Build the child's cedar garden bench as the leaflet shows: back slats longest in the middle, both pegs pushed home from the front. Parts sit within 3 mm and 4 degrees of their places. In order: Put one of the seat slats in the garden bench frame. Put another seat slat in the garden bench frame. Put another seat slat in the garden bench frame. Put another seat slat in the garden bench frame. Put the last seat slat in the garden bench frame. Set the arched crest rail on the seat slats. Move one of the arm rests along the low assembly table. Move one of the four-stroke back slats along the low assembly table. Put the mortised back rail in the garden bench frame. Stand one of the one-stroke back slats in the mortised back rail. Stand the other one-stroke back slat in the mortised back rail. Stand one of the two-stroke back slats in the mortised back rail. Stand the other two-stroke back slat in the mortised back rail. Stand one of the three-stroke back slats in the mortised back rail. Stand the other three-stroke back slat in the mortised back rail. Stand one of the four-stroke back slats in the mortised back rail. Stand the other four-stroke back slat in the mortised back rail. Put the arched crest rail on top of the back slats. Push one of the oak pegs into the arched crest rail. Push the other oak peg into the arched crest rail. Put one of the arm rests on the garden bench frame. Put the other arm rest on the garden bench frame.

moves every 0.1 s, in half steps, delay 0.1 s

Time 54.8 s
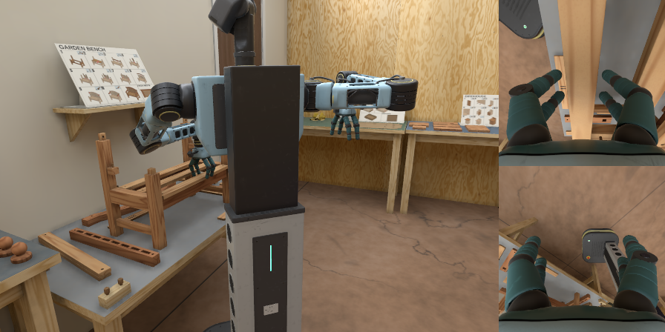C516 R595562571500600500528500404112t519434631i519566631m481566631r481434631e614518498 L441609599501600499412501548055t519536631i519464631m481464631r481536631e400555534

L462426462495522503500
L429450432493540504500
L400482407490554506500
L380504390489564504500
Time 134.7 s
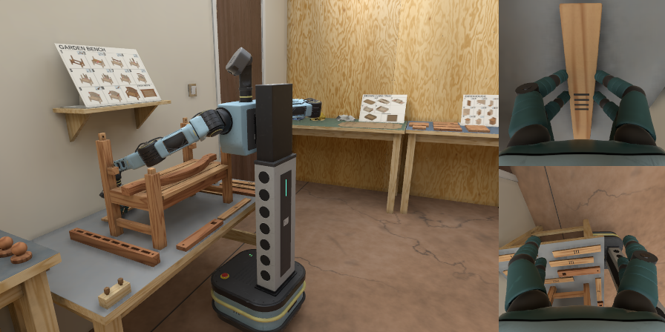C516 R528592746500600500582500442112t519434631i519566631m481566631r481434631e589548701 L333656608500600500408500540034t518524630i519474631m481475631r481525630e394577570

L533370499494482507500
L548354499491474510500
L558344499489466514500
L567342495487464513500
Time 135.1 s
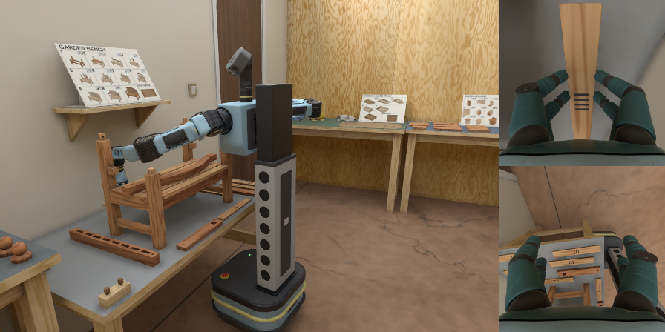C516 R528592746500600500582500442112t519434631i519566631m481566631r481434631e589548701 L337637608495600497405496531034t518524630i519474631m481475631r481525630e394570559

L575344489487464513500
L579350477489468512500
L585356460490474508500
L589364443495480503500
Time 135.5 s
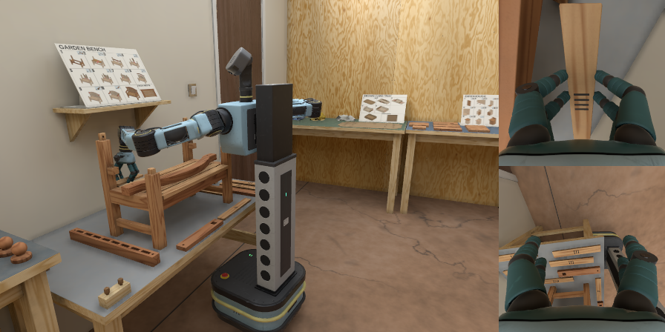C516 R528592746500600500582500442112t519434631i519566631m481566631r481434631e589548701 L348613606488599489402489514034t518524630i519474631m481475631r481525630e396562549

L593374427
L596382415501494496500
L596390405502500492500
L597396399504504491500
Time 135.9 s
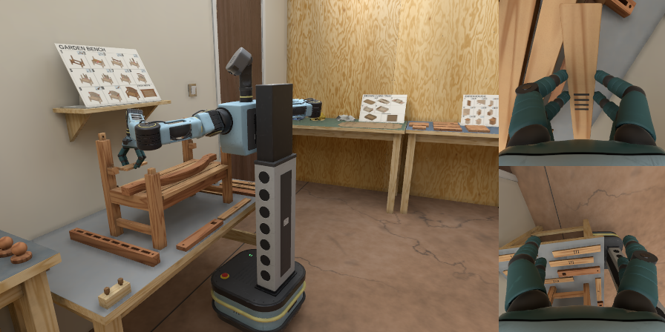C516 R528592746500600500582500442112t519434631i519566631m481566631r481434631e589548701 L362594595487598487401487507034t518524630i519474631m481475631r481525630e403553537

L594404395505506489500
L589414398507508487500e616444424
L582426404507510487500
L571438416507510487500
